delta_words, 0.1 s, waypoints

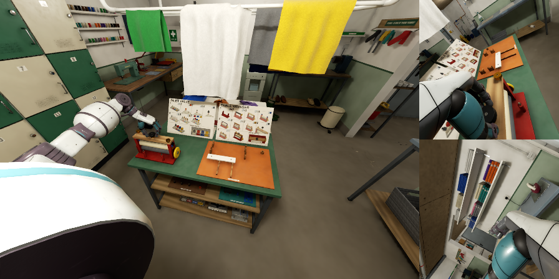R 647 339 -165, 25 -15 96, 97 -3 -25, 119, tips 21 -14 152, 30 130 154, 6 130 155. L -384 554 741, -1 100 1, -99 -1 -16, 37, tips 22 -30 153, 30 -88 155, 6 -87 154. Base. Head 37 39. Camera 749, 0 63 78, 100 0 0

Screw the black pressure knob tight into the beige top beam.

R left 1 up 1 near 1 tipaway 0t500500500 L right 1 up 2 near 1 ccw 18 open 1t500501500i500499500m500499500 B500500499 E499500
